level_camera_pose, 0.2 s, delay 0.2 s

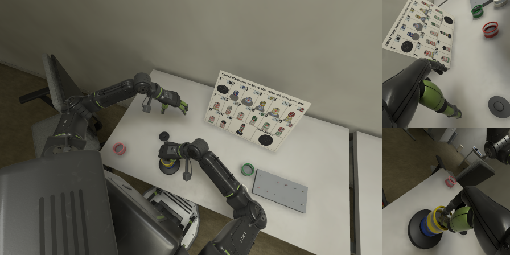R -116 778 212, -18 98 3, -97 -18 17, 0, tips 16 37 124, 17 50 125, 7 45 63, -10 43 56, -22 42 51. L -87 722 434, 0 100 0, -100 0 -2, 94, tips 15 8 124, 23 -101 125, 7 -101 125, -9 -40 66, -22 -39 59. Base. Camera 877, 0 90 44, 100 0 0
R471694303482598503403482517000t500500500i500500500m500500500r500500500l500500500 L478681359500600500400500498094t500500500i500500500m500500500r500500500l500500500 B500500500

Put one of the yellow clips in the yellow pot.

R473687303482598504404482521006t500493500i499511500m500499506r500499504l500499503 Lt500501500i501499500m500500501r500500499
